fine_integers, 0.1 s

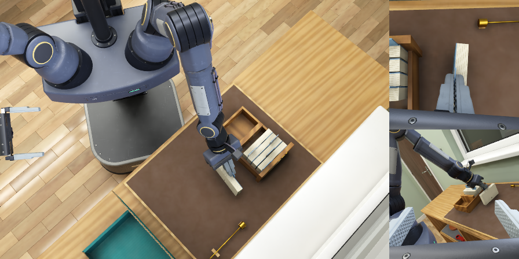R 350 -205 354, 15 99 -7, 90 -16 -40, 110. L 528 304 117, 49 20 -85, 38 -93 0, 1. Base. Camera 793 122 1369, -32 8 -94, 24 97 0
35023,-20521,35450,-15200,-8429,-9886,11000,52813,30448,11740,-28680,-5638,-8220,134,0,0,0

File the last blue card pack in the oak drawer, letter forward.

35000,-20529,35457,-15198,-8438,-9896,11000,52808,30475,15569,-28676,-5642,-8265,34,2,-1,2
